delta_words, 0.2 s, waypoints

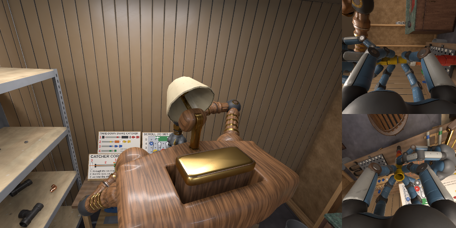R 72 713 936, 0 100 0, -51 0 86, 27, tips 0 -23 179, 24 1 178, 0 23 179, -23 0 179. L 62 777 936, 98 0 -19, -13 70 -70, 33, tips 0 23 177, 28 0 178, 0 -30 178, -24 -2 178. Base. Camera 1127, 2 39 92, 100 -5 0

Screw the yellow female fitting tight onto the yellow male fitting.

R right 0 ccw 18 open 6t500495499i505499500m500504500r495501500 L right 0 tipaway 0 close 15t498493497i489492495m508511495r513509494 B500500500
